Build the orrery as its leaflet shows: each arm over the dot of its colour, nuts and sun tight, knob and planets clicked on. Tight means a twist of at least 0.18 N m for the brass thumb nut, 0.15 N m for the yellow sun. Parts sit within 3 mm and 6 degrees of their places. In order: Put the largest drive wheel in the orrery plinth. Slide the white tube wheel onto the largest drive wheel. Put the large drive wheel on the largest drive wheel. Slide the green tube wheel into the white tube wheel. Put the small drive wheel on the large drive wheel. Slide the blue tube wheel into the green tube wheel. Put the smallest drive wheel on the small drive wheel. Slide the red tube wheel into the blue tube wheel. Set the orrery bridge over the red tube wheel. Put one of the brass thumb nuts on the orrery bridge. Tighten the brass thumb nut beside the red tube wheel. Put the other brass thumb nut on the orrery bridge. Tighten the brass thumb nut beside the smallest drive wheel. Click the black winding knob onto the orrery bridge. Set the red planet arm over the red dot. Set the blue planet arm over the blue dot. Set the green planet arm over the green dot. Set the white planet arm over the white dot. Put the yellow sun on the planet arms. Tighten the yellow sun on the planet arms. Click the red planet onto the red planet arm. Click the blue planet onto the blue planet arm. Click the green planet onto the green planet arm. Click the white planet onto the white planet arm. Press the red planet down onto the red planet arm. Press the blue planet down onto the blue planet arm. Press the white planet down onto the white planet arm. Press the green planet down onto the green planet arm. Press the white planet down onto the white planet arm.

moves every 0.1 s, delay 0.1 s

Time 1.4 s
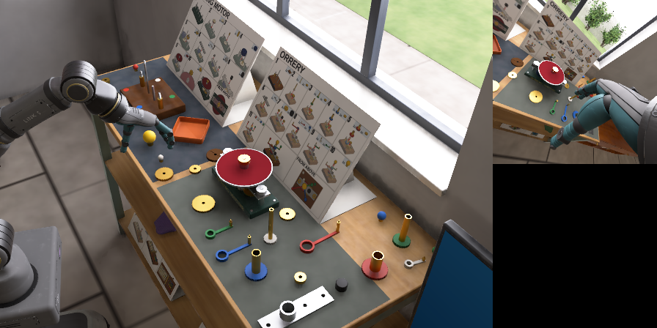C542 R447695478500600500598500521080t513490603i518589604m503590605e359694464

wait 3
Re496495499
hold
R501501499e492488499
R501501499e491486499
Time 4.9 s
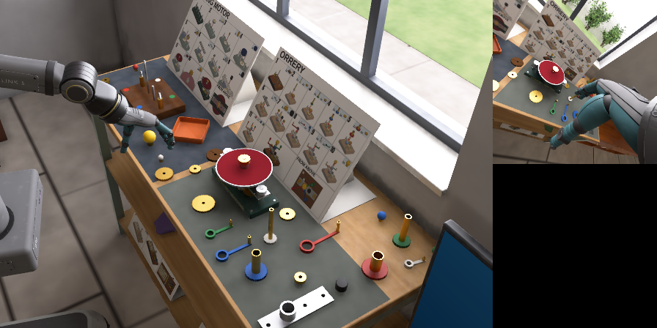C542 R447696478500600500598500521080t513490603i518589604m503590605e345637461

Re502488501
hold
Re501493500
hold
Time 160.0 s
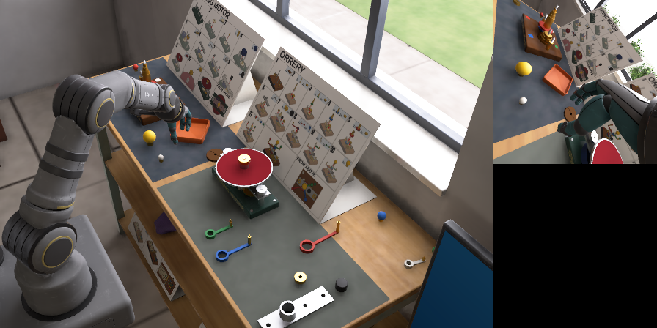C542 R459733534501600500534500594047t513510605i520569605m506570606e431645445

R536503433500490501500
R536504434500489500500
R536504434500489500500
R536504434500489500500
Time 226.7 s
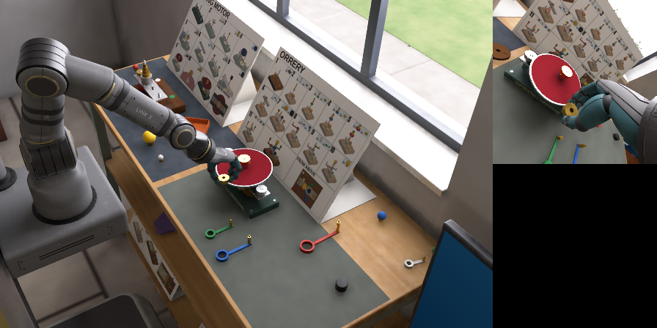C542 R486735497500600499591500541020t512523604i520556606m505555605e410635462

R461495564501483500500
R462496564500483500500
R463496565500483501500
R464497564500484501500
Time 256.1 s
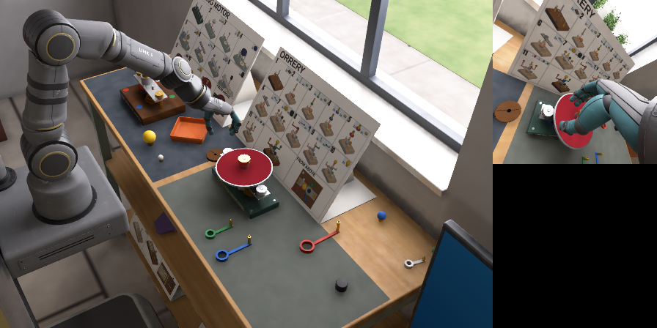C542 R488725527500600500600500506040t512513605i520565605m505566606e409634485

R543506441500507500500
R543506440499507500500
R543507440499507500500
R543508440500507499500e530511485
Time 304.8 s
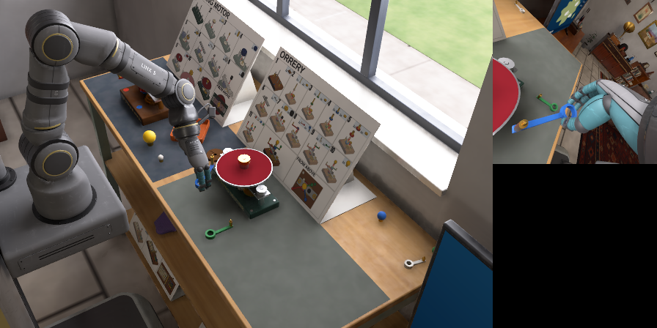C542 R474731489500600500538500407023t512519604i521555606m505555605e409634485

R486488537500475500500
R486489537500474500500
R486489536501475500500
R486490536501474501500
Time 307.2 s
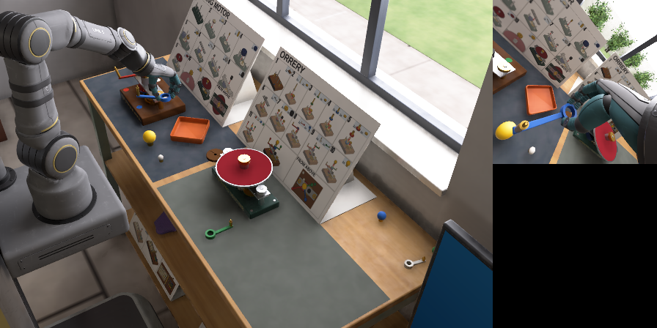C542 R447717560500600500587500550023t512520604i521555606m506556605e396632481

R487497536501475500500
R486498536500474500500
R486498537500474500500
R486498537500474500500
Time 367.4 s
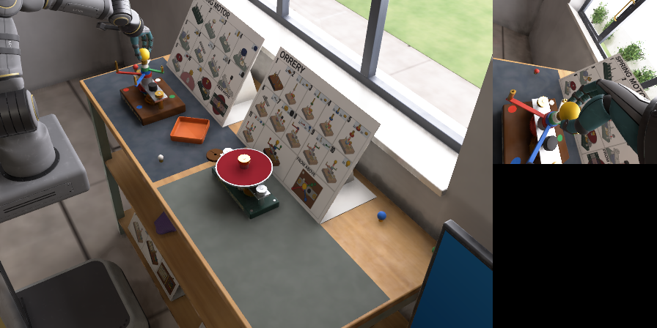C542 R423720620500600500538500592032t511515604i521560605m505561605e358645552

Rt500498500i500503500m500503500
R501500499t500495500i500507500m500506500
Rt501494500i500507500m500506500
Rt501497500i499505500
hold
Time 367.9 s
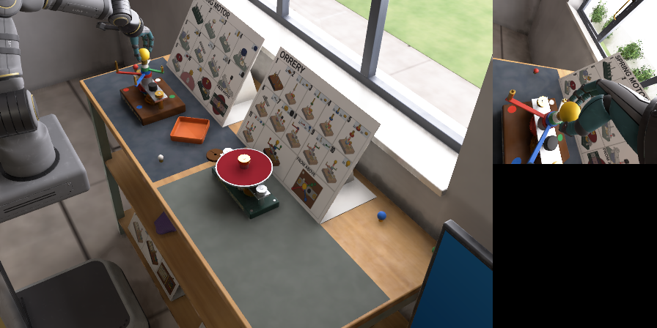C542 R423720620500600500538500592044t511510604i521567605m505567605e357645552

hold
R502500503
R503500507
R499500511
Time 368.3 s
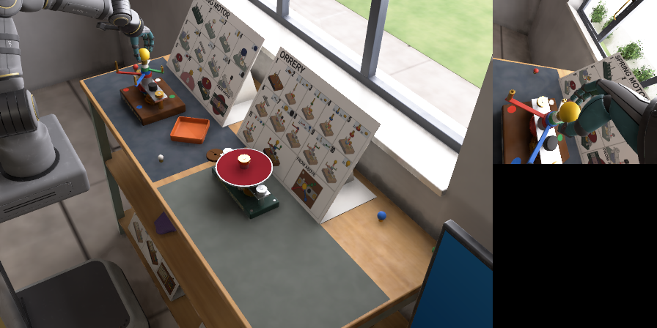C542 R424720621500600500538500592046t512509604i520569605m505569605e357645552

R493499515
R491499519t501501500
R494500523t502504500
R503501523t502506500
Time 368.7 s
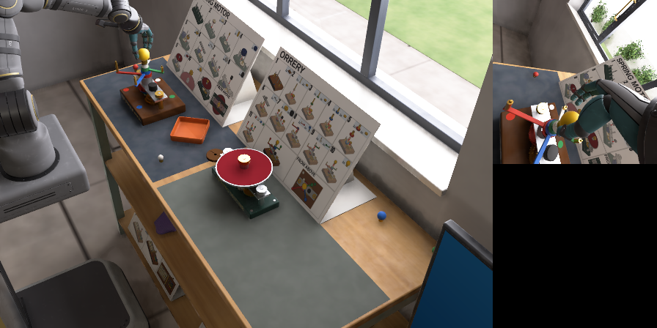C542 R422720625500600500538500592051t512505604i520569605m505569605e357647554

R512501521t500507500
R520500514t499507500
R525500506t497506500
R526500496t495505500
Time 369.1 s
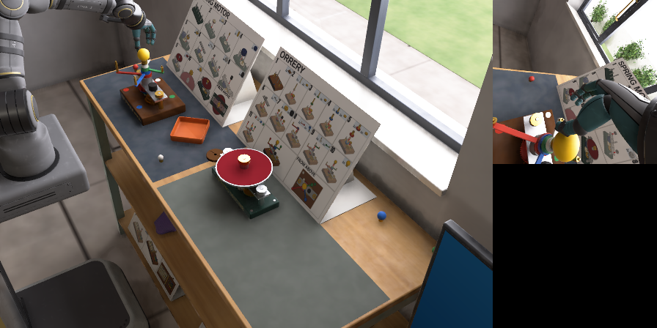C542 R424720632500600500538500592046t517510604i520569605m505569605e358651559

R524500487t494502500
R516501479t494499500
R507501475t495496500
R496500476t497495500
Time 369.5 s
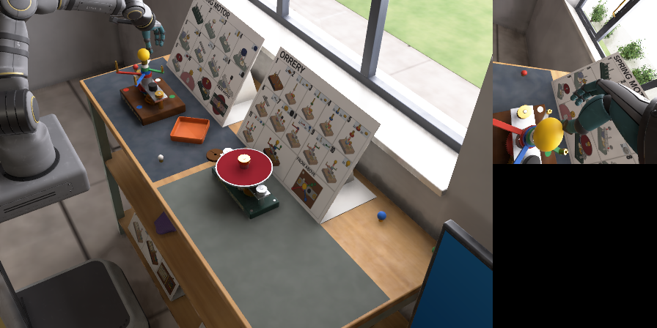C542 R431720628500600500538500592041t511515604i520569605m505569605e362652560

R488499479t500495500
R482499486t502495500
R478500493t504495500
R478500503t505496501
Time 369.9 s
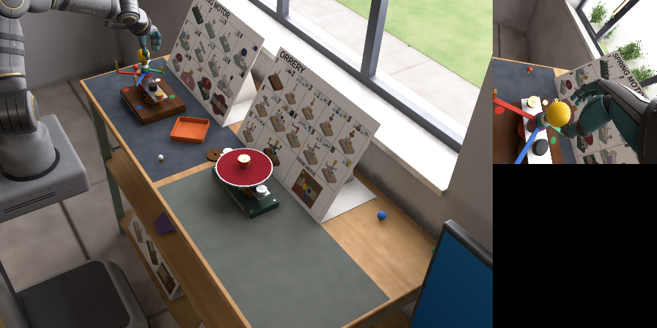C542 R428720622500600500538500592046t508510604i520569605m505569605e360648556

R480500511t506499501
R487500518t505501501
R494500522t504503500
R503500523t502505500
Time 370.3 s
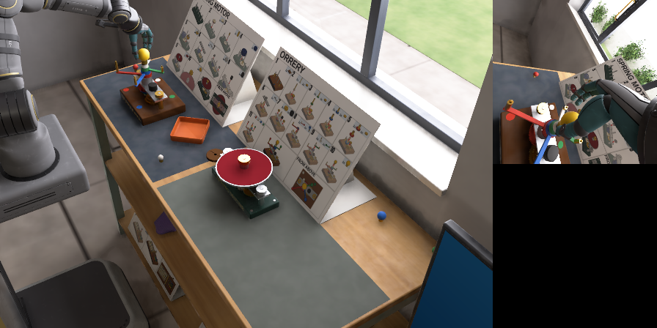C542 R422720625500600500538500592051t514505605i520569605m505569605e356647554

R512500520t500506500
R520500514
R525500506t497504500
R526500496t495503500
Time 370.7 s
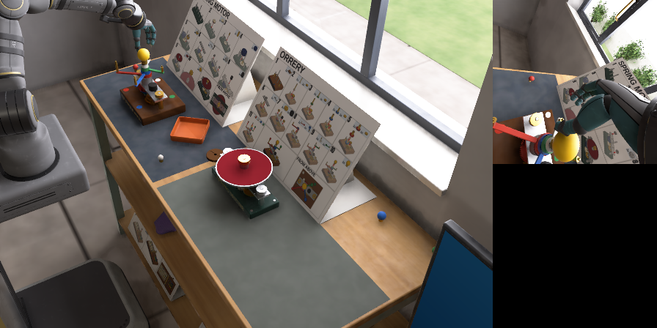C542 R424720632500600500538500592046t518510605i520569605m505569605e358651559

R524500486t493501499
R516500479t493498499
R507501474
R496501475t496494500
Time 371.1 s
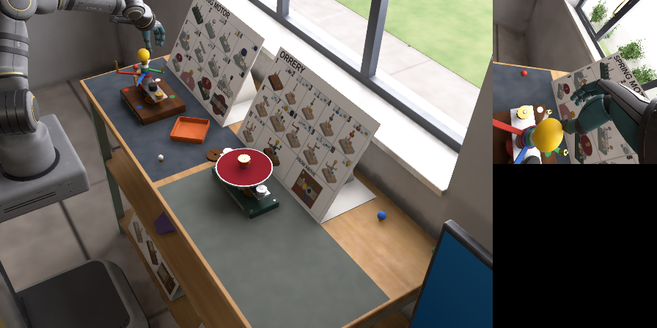C542 R431720629500600500539500592041t512515604i520569605m505569605e362652561

R488500479t499494500
R482500486t501494501
R478500493t503494501
R478500503t504496501
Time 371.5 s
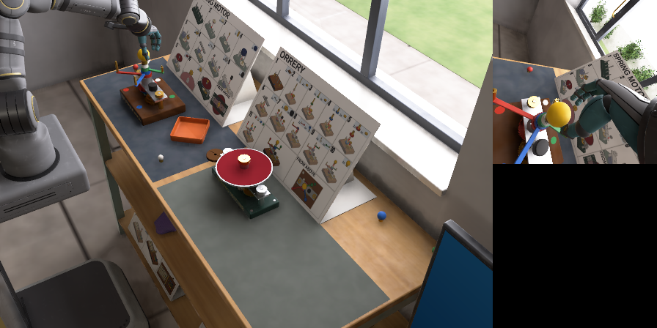C542 R428721622500600500538500592047t508509604i520569605m505569605e360648556

R481499511t505499500
R487500517t505502500
R494500521t504504500
R503500522t502505500
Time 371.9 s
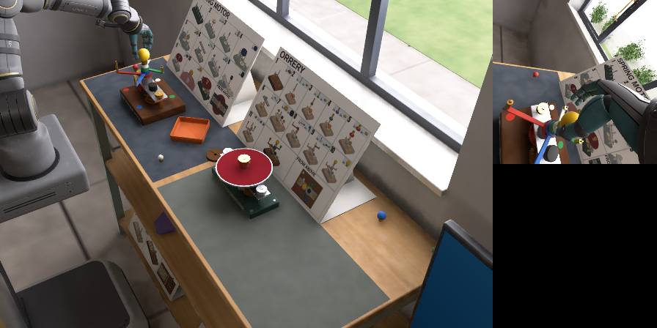C542 R422721625500600500538500592052t512504604i520569605m505569605e356647555

R512500521t500506500
R520500514t499506500
R525500506t497506500
R526500495t495504500
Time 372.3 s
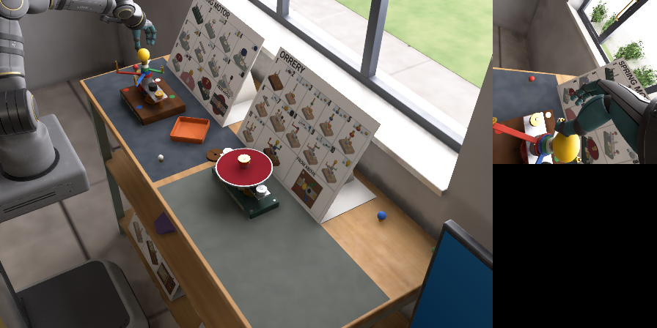C542 R424721632500600500538500592046t518510604i520569605m505569605e358652560

R524499486t494502500
R517500478t493499500
R508501474t493495500
R497501475t495493500
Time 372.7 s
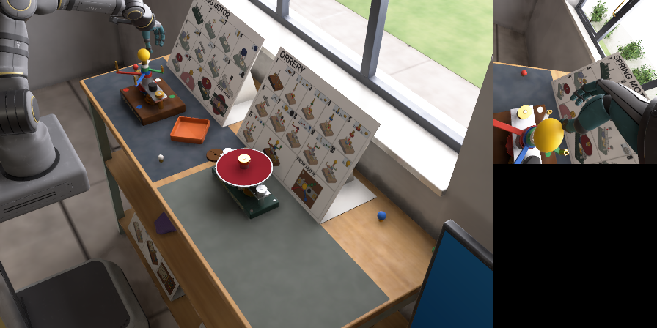C542 R431721628500600500539500592040t512516604i520569605m505569605e362653561

R488500479t498493500
R482500486t500493500
R479500493t502495500
R484499497t504497500
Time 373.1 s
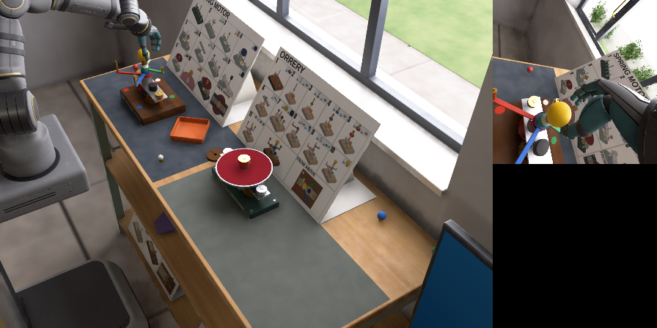C542 R428721622500600500538500592048t507508604i520569605m505569605e360648556

Rt505499501
Rt505501501
R500500500t503502500
Rt501503500
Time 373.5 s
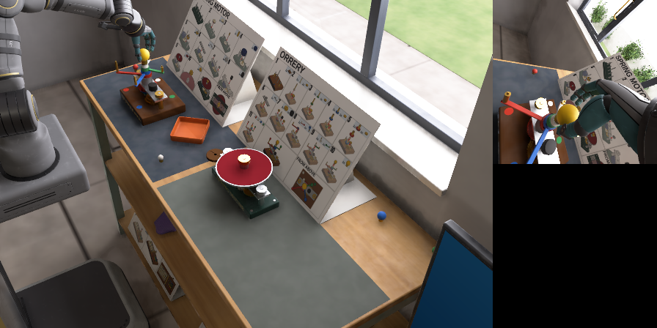C542 R424721622500600500538500592049t513507604i520569605m505569605e357647554

Rt500503500
Rt500504500
Rt501504500
Rt501505500
hold
Rt501505500
Rt501506500
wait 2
R501499501t502506500
R500499502t502507500
R496499506
R491499512
R491499518t502508499
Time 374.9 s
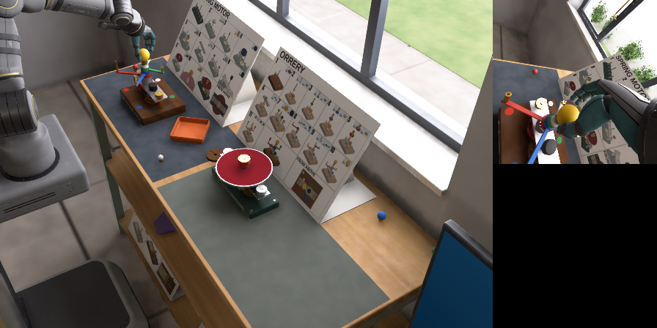C542 R424721622500600500538500592049t512507605i520569605m505569605e357647554

R495499523t501509499
R504500523t499509499
R512501521t498507499
R519501514t497505500
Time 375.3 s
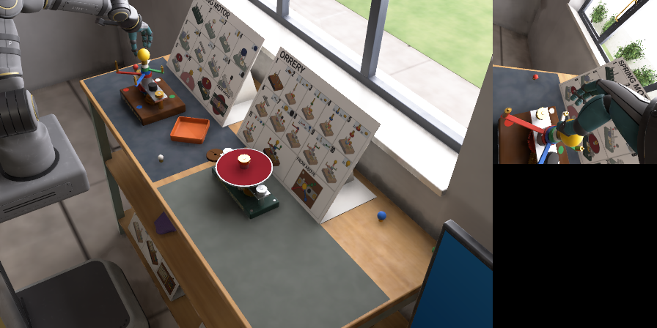C542 R421720629500600500538500592044t516512604i520569605m505569605e356649557

R524500506t497502500
R524499496t498497501
R522499487t499494501
R514500480t499493500
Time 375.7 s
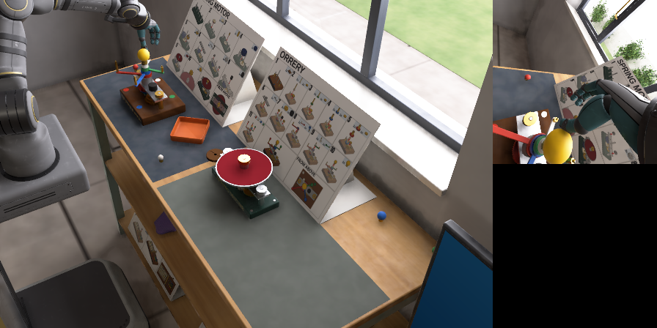C542 R428721632500600500538500592040t513516604i520569605m505569605e360653561

R507501475t499493500
R496501475t499491500
R487501479t500491500e493484481
R480500486t502491500
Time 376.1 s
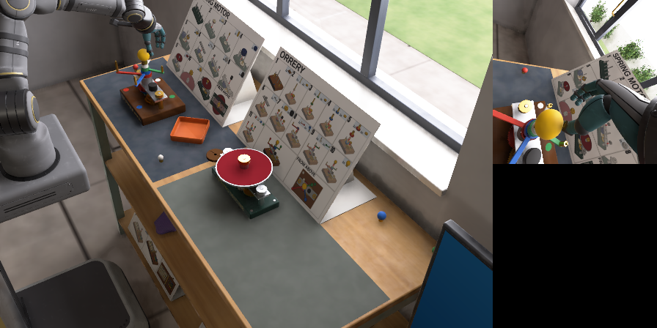C542 R431721626500600500538500592043t511513604i520569605m505569605e362651559

R477500494
R477500503t505497500
R480500510
R487500517t504503501
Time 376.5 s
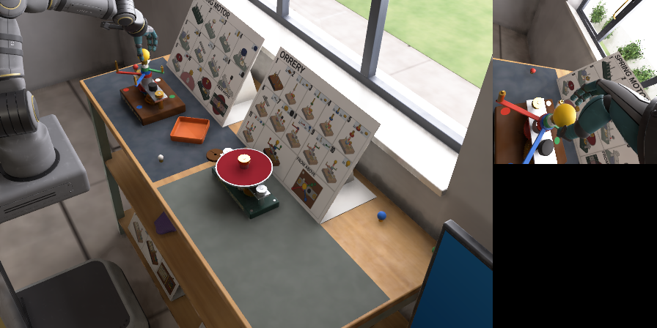C542 R425721623500600500538500592052t511504604i520569605m505569605e358647554

R494500521t502504501
R503500522t501505501
R511500520t500506500
R519500514t498505500
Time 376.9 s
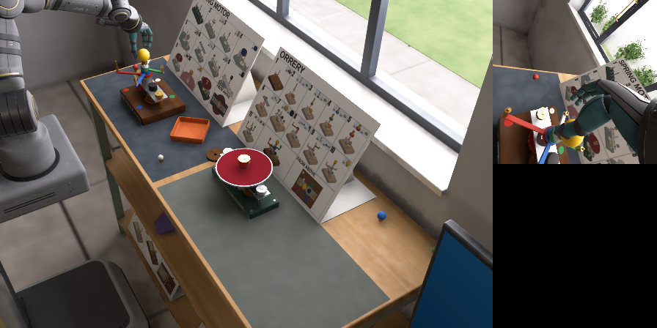C542 R421721629500600500538500592051t516505605i520569605m505569605e356649557

R524500506t497505500
R526500496t495503500
R523499486
R516500479t493499499
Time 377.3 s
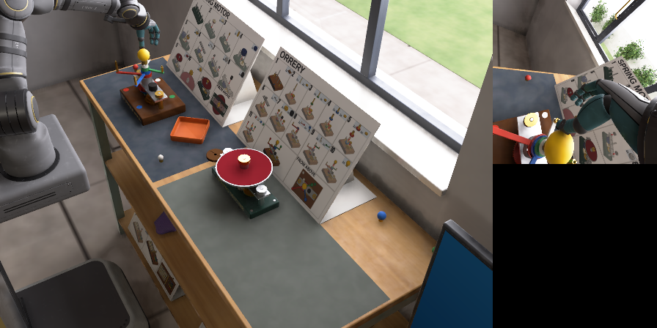C542 R427721632500600500539500592043t517513605i520569605m505569605e360653561

R507500474t494496499
R496501475t496494499
R488500479t499493500
R482500486t501493500
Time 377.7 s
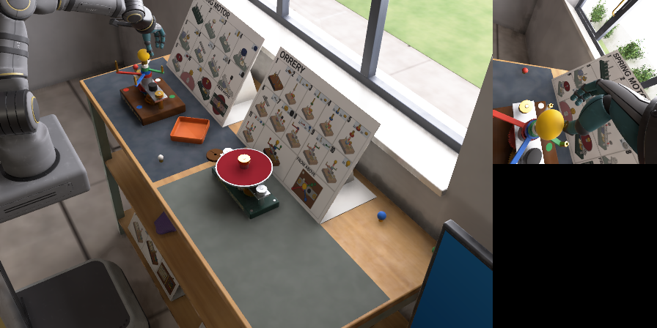C542 R431721627500600500539500592041t510515604i520569605m505569605e362650558

R478500493t503493501
R477500503t505496501
R480500511t506499501
R487500517t506502501
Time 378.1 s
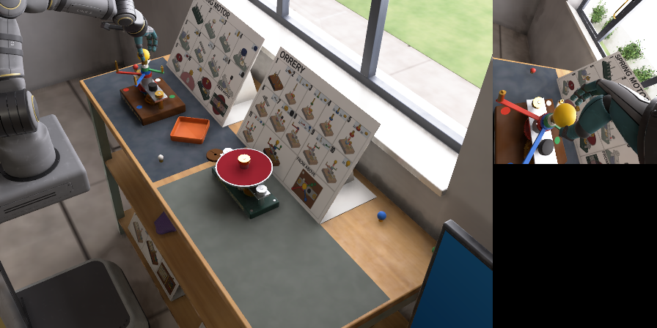C542 R425721622500600500538500592051t508505604i520569605m505569605e358647554

R494500521t505504500
R503500522t503506500
R512500520t501506500
R520499514t499505500
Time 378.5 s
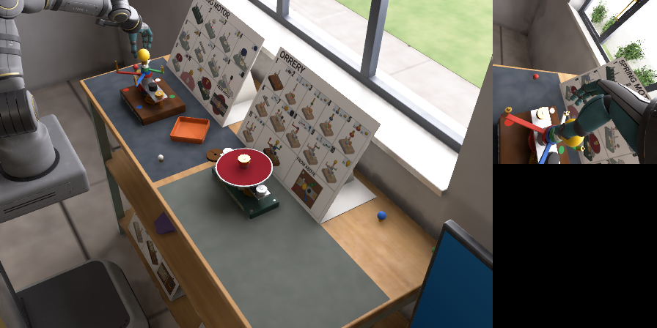C542 R421721628500600500538500592051t515505605i520569605m505569605e356649557

R524499506t497505500
R525500496t495503500
R523500487t494501500
R516501479t493499500
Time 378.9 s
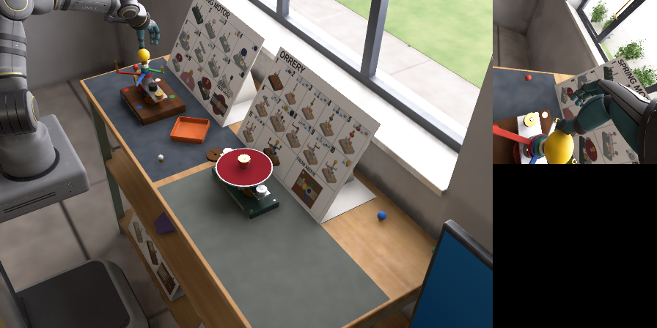C542 R427721632500600500538500592043t518513605i520569605m505569605e360653561

R508501474t493495500
R496500474t496493500
R488500478t499493500
R482500486t501493500
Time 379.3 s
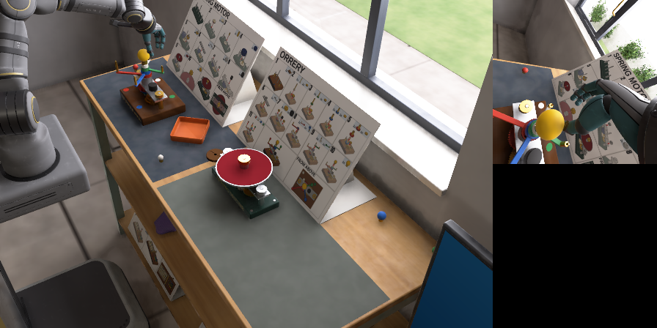C542 R431721626500600500538500592042t509514604i520569605m505569605e362651559

R479500493t503494500
R483499498t505496500
Rt506499500
Rt506502500
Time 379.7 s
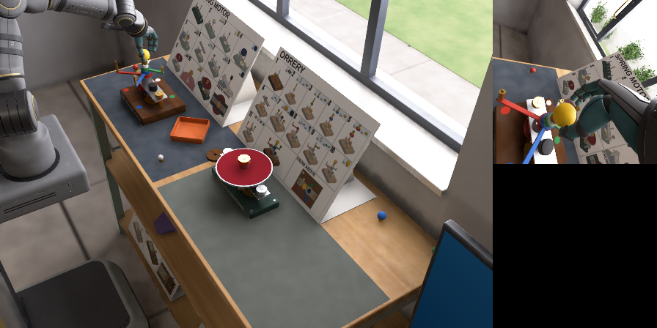C542 R425721622500600500538500592051t509505604i520569605m505569605e358647554

hold
Rt503503500
Rt501504500
hold
Rt500505501
R497499502t500505501
R492499507t500506500
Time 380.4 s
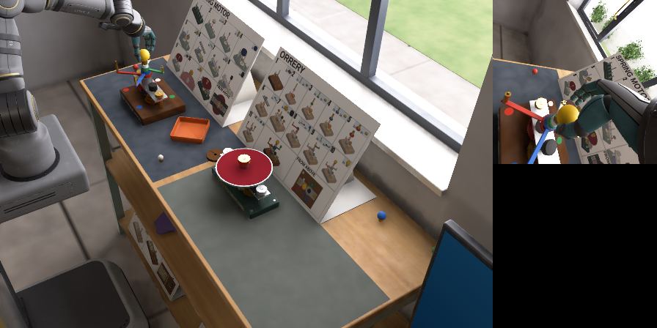C542 R424721622500600500538500592050t514506604i520569605m505569605e358647554

R490499514t500506500
R492500520t500507500
R499500523
R508501523t499508500
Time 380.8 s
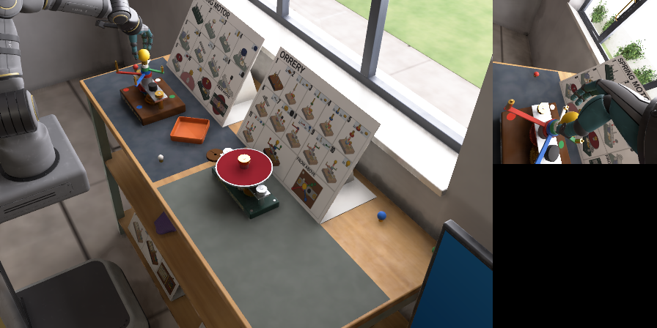C542 R421721625500600500538500592049t514507605i520569605m505569605e356648555

R516501518
R523500511
R525500501t497502499
R524499491t498499499
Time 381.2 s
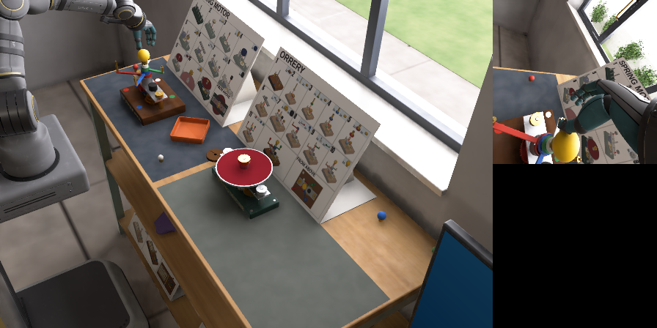C542 R425721632500600500538500592042t514514605i520569605m505569605e358652560

R519500483t497497500
R511500477t497494500
R501500475t498493500
R492500477t500493500
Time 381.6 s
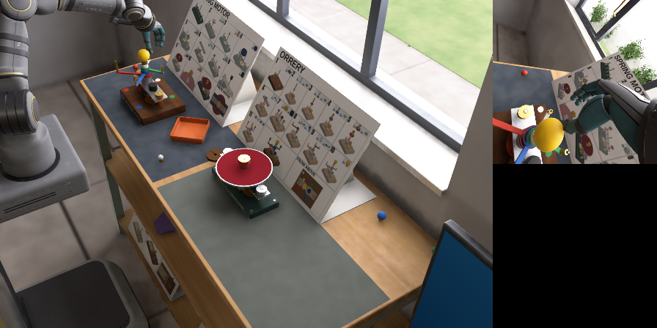C542 R431721628500600500538500592040t512516604i520569605m505569605e362652560

R484500483t501492500e491484482
R479500490t503492500
R477500498t504494501
R478500507t505497501
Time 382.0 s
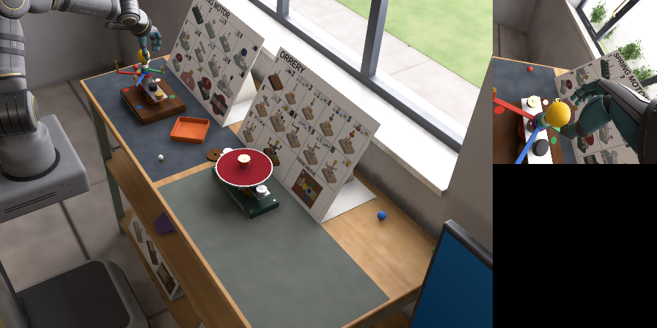C542 R428721622500600500538500592048t508508604i520569605m505569605e360648555

R483500514t505501501
R490500520t504503500
R498500522t502504500
R507500522t501505500
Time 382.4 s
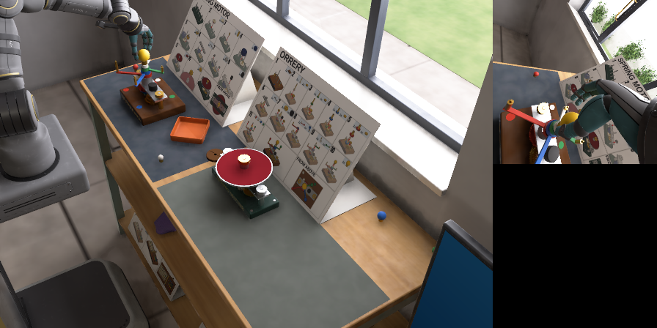C542 R422721626500600500538500592052t514504605i520569605m505569605e357648555

R516500517t499505500
R522500511t498505500
R525500501t496504500
R525499491
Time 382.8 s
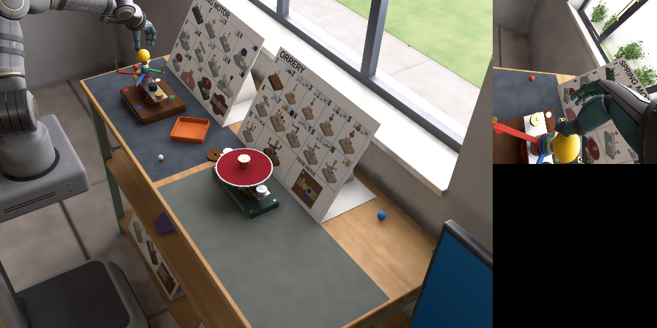C542 R424721632500600500538500592047t517509605i520569605m505569605e359652560

R520500482t494500500
R513500475t493497500
R502501474t494494500
R492501476t497492500
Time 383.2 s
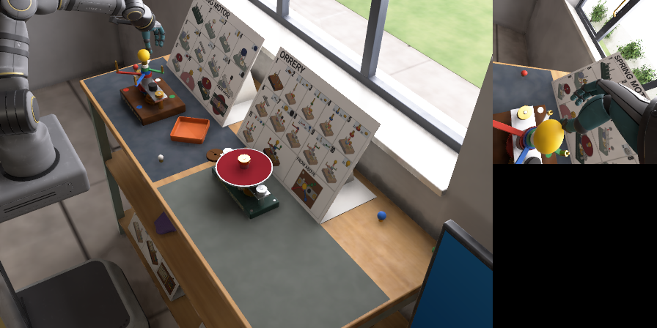C542 R431721629500600500539500592039t513517604i520569605m505569605e362652560

R484500482t499492500
R479500489t502493500
R477499498t504494500
R478500507t505497500
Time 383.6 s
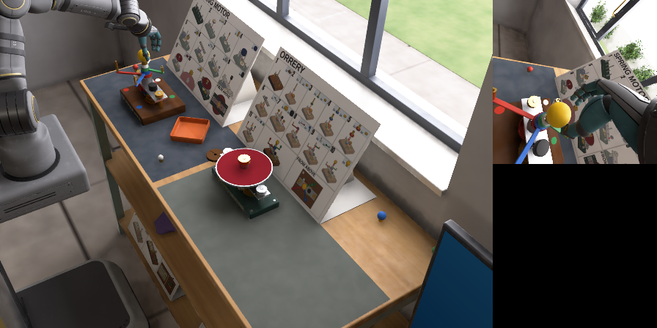C542 R428721622500600500538500592047t507509604i520569605m505569605e360648555

R484500514t505500500
R490500520t505503500
R499500522t504505501
R507500522t502506501
